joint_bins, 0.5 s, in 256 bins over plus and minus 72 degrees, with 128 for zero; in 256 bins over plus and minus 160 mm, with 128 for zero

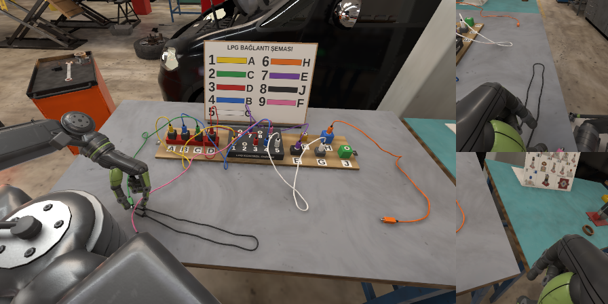R joints 103 80 -92 105 79 -64 41, 492 -394 1038, 4 17 -98, 98 -17 1, 12, tips 15 28 124, 15 66 125, 6 44 74, -10 40 66, -21 39 60. L joints 90 122 -108 111 136 -80 -51, 150 400 924, -41 -48 -78, -77 64 0, 11, tips 15 -28 124, 15 -65 125, 7 -43 74, -10 -40 66, -21 -39 59. Torso joints 405. Base. Head 39 45. Camera 82 51 1376, 55 44 -71, 63 -78 0

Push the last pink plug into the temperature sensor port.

128 128 128 128 128 128 128 31 128 128 128 128 128 128 128 128 128 128 128 128 128 128 128 128 126 123 126 128 131 125 30 128 128 128 128 128 128 128 128 128 128 128 128 128 128 128 128 128 128 128 128 128
